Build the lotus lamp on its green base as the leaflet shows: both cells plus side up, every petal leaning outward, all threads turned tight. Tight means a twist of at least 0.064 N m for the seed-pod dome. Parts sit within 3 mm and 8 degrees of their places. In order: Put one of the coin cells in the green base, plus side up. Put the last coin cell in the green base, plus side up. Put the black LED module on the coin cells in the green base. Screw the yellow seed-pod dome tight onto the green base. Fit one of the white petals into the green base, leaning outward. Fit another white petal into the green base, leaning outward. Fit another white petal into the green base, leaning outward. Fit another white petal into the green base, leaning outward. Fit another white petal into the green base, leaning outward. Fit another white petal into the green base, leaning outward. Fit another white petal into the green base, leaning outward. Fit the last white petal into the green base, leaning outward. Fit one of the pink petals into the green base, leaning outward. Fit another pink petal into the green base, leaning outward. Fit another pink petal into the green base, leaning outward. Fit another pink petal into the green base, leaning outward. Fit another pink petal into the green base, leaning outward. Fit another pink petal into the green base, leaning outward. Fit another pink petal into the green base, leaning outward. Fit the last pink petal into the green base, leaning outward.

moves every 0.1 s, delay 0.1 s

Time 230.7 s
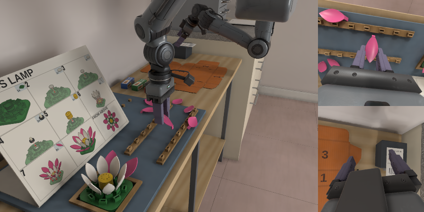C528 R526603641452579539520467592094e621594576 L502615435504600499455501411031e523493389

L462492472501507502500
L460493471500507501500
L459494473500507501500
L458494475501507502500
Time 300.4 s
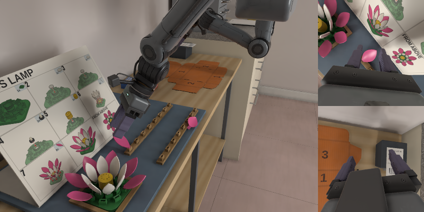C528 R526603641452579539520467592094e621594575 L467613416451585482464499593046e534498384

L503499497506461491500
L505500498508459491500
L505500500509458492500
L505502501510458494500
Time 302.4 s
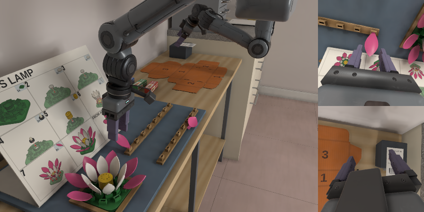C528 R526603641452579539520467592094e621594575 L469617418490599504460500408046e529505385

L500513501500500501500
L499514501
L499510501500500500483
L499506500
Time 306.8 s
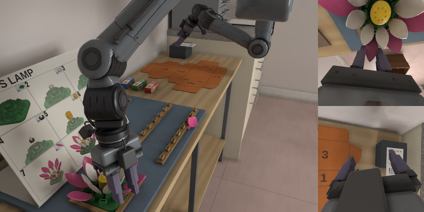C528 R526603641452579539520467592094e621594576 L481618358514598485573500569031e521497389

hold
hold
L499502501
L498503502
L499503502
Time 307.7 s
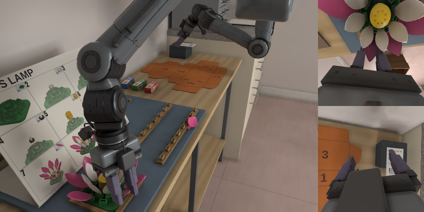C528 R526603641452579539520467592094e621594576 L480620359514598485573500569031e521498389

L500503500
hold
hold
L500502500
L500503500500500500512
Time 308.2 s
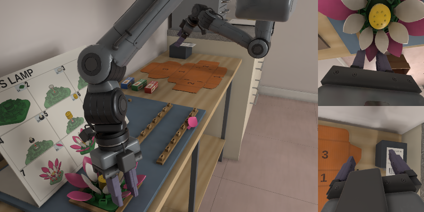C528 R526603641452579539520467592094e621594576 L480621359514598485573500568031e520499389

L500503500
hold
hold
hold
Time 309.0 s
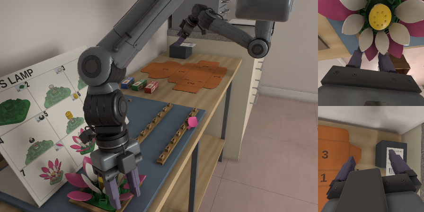C528 R526603641452579539520467592094e621594576 L481622359514598485573500568043e520500389

L503484496
L503486497
L502492498
L500498500
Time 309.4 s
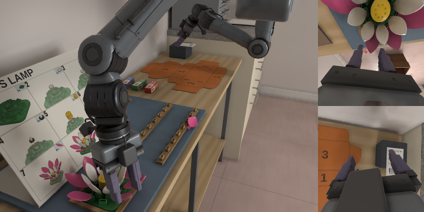C528 R526603641452579539520467592094e621594576 L482616358514598485573500568043e522494389

hold
L500500500
L501499500
R500495500e501495501 L500495500e501497499
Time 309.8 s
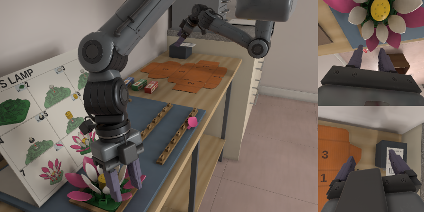C528 R526603641452579539520467592094e621594576 L482615358514598485573500568043e522494389

R500487500e501487501 L500488500e501489499
R500480500e501481501 L500480500e500481500
R500475500e501479505 L500474500e501476500
R500475500e501479506 L500475500e501477500
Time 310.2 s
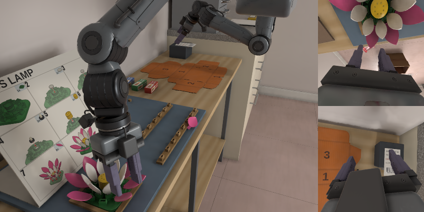C528 R526597641452579539520466592094e621589576 L482609358514598485573500568043e522489389

R500479500e500480501 L500479500e500480500
R500482500e499480498 L500482500e499482500
R500483499e499480497 L500482500e499482500
R499486500e499480493 L500486500e498485500
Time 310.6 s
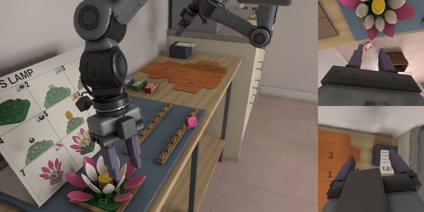C528 R526587641452579539520467592094e622580578 L482599358514598485573500568043e523479389

Re499489494
hold
hold
hold
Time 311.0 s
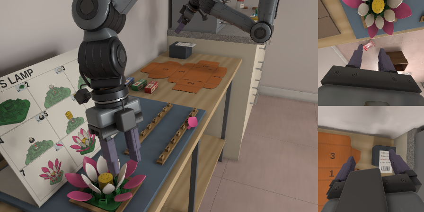C528 R526584641452579539520467592094e621575575 L482596358514598485573500568043e522476389

R500499500
L500500502500499500538
L504502509
L509505517501498501500
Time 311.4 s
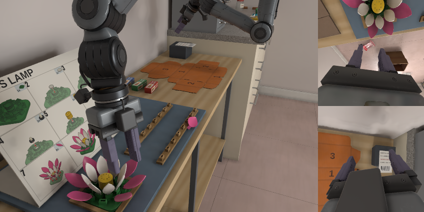C528 R526584641452579539520467592094e621575576 L482596358514598485573500568043e522475389

L514508527501497501500
L519510536501496501500
L522512543502495502500
L523513546502494502500
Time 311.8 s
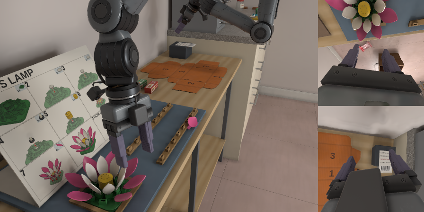C528 R526584641452579539520467592094e621575576 L486599367513598486570500571062e524472389

L523513547502494502500
L523512547503494502500
L524513546503494502500
L524513546502494502500
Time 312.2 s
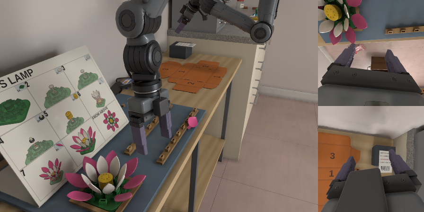C528 R526584641452579539520467592094e621575576 L498605390511599491563500578081e526470388

L523513547502495503500
L523513547502495503500
L524513546502494502500
L523513546502494502500
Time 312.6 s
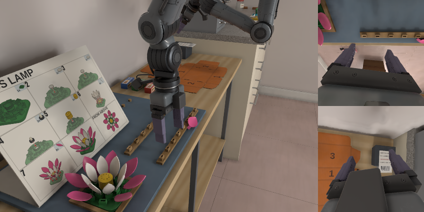C528 R526584641452579539520467592094e621575576 L508611410507600494556501583081e525474388

L523513546502495502500
L523513547501495502500
L523513547501494503500
L523512545502494503500
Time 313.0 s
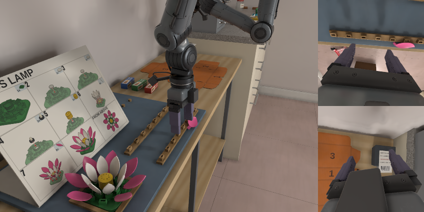C528 R526584641452579539520467592094e621575576 L518616431505600497549500587081e520485389

L521511540502495502500
L517510534501496502500
L512507526501497501500
L508504517500498501500
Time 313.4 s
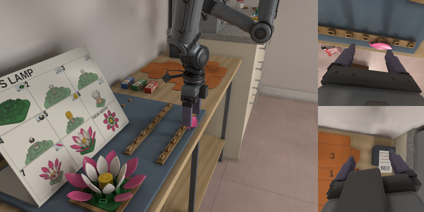C528 R526584641452579539520467592094e621575576 L527622448501600499542500591081e516500392

L504502507
L501501501500500500500
hold
hold
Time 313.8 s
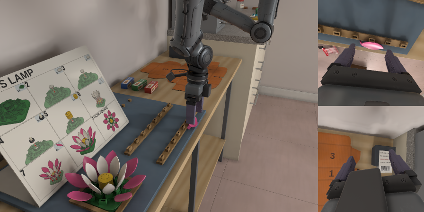C528 R526584641452579539520467592094e621575576 L530623453500600499540501592081e516505393

L500507500
L501513501
L502514501
L501512500
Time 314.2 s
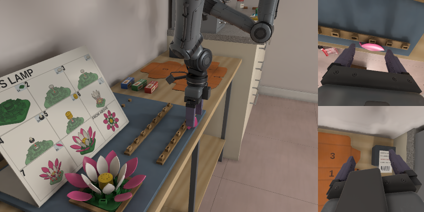C528 R526584641452579539520467592094e621575576 L530626453500600500540500592081e515507394

L500510500
L499508499
L500504500
L500501500
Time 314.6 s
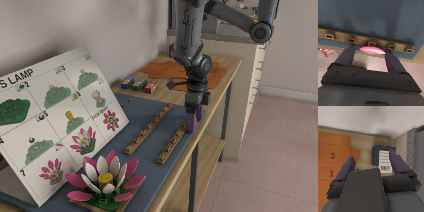C528 R526584641452579539520467592094e621575576 L530630453500600500540500592081e515510394

hold
L500500500500500500486
hold
L500500500
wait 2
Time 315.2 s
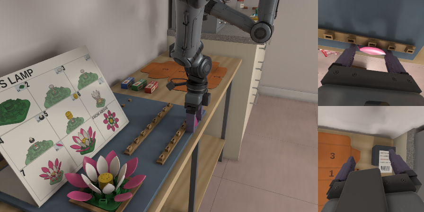C528 R526584641452579539520467592094e621575576 L530631453500600500540500591073e515511394

hold
hold
L500498500
L500496500
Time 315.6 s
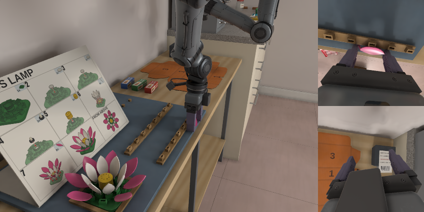C528 R526584641452579539520467592094e621575576 L530631453500600500540500592068e515511394

hold
hold
hold
L500493500
L500486500
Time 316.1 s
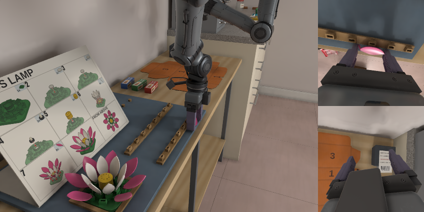C528 R526584641452579539520467592094e621575576 L530630453500600500540500592067e515510394

L498483500
L496484499500498500500
L489489498500494500500
L480495498500491500500
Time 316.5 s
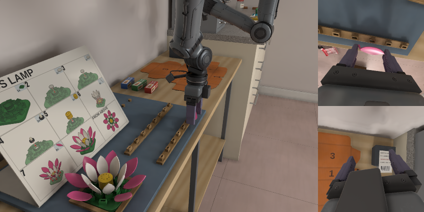C528 R526584641452579539520467592094e621575576 L529623453500600500539500592067e516505393

L472498497500487500500
L469499496500485500500
L470501496500485500500
L472503497500487500500
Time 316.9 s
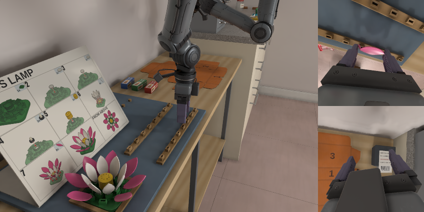C528 R526584641452579539520467592094e621575576 L520621452500600500525500597067e515502393

L481509498500491500500
L489514499500495500500
L496516500
L499515500
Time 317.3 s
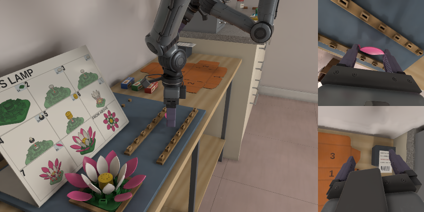C528 R526584641452579539520467592094e621575576 L509625450500600500507500600067e514505394

L500512500
L501508500e497504503
Le497500502
L499500500
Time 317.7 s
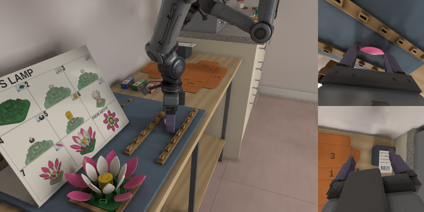C528 R526584641452579539520467592094e621575576 L509630451500600500507500600067e513508395

hold
hold
L501500500500499500513
hold
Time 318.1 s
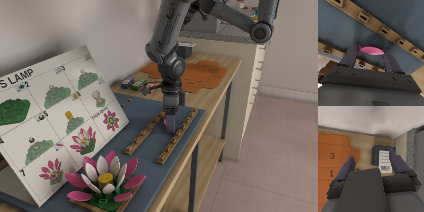C528 R526584641452579539520467592094e621575576 L509630450500600500507500600067e513508396

L500500500500500500500
hold
hold
hold
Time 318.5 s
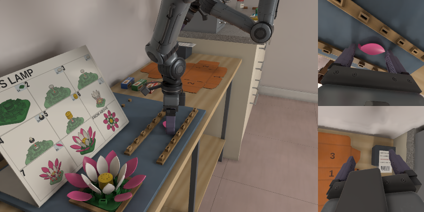C528 R526584641452579539520467592094e621575576 L509630450500600500507500600080e513508396

L500499500
L500492500
L500485500
L499485500500496500500
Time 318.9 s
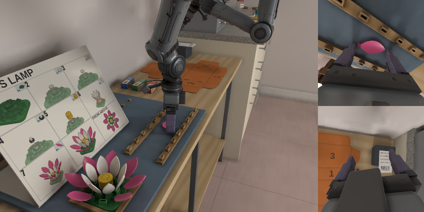C528 R526584641452579539520467592094e621575576 L509628451500600500507500600080e513507395

L499489500500492500466
L499494501500484500500
L499499501500476500500
L499502501500468500500
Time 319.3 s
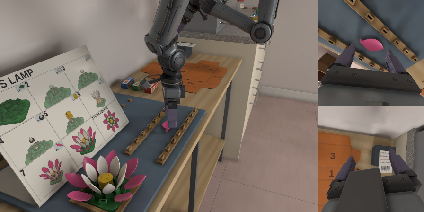C528 R526584641452579539520467592094e621575576 L509624451500600500488500599080e513504394

L498502501500462500500
L498502501500459500500
L498502501500458500500
L498502501500458500500
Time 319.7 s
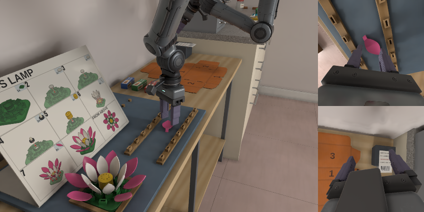C528 R526584641452579539520467592094e621575576 L508625451500600500442500582046e513505394

L498501501500459500500
L498501501500463500500
L498501500500469500500
L499501500500477500500
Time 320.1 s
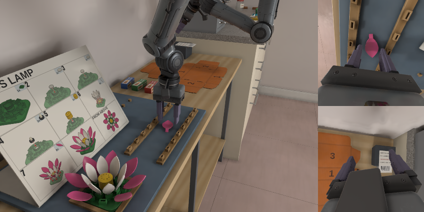C528 R526584641452579539520467592094e621575576 L507626451500600500404500529046e513506395

L499501500500485500500
L499501500500492500500
L500500500
hold
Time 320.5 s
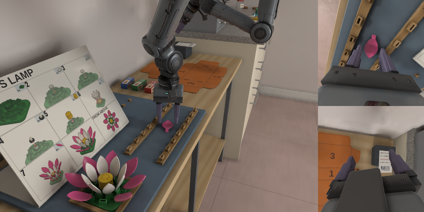C528 R526584641452579539520467592094e621575576 L507626451500600500400500509046e513506395

hold
L500506501500501500500
L500511501
L500511502501501500500
L499509500501500500482
